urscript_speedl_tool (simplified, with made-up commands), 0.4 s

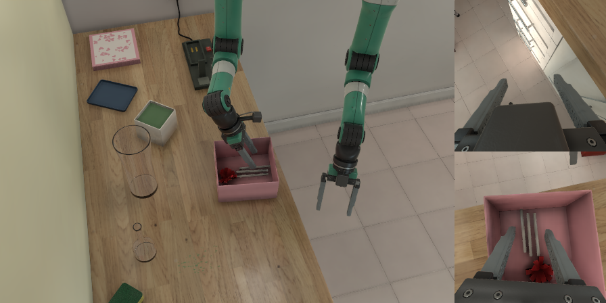R 78 1150 842, 44 89 -9, -9 -5 -99, 50. L 322 1227 707, -10 88 -47, -98 0 21, 80. Base. Camera 2134, 0 80 60, 100 0 0

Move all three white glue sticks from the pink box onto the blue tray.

right: speedl(in_tool([-0.019, 0.007, 0.057, 0.19, -0.18, -0.24]), a=5)
right: rq_move(96)
left: speedl(in_tool([0.000, 0.000, 0.000, 0.00, 0.00, 0.00]), a=5)
left: rq_move(0)
set_base([0.000, 0.000, 0.000])
